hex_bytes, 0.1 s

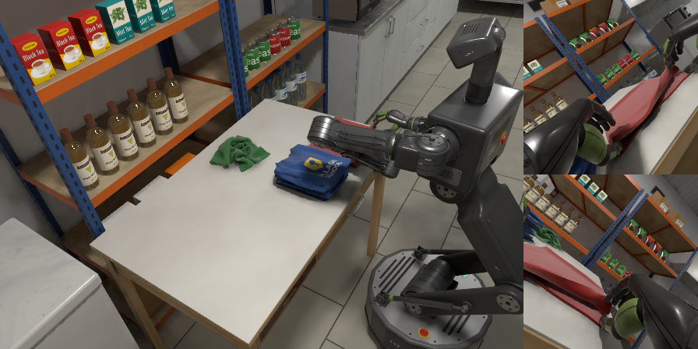R 408 1020 1473, -58 70 42, -58 -72 39, 26, tips 15 25 124, 21 65 126, 4 68 125, -12 67 122, -28 67 109. L 268 1021 1274, -30 80 51, 41 60 -69, 28, tips 15 -25 124, 21 -69 125, 4 -68 125, -12 -66 122, -28 -69 110. Base. Camera 1872, -6 64 77, 100 10 0

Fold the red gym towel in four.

800800800800800800BBE80E8097FE8008008008008008008008008007FC80C800800800800800800800BA1800800800800800800800800800800800800800800800800800800
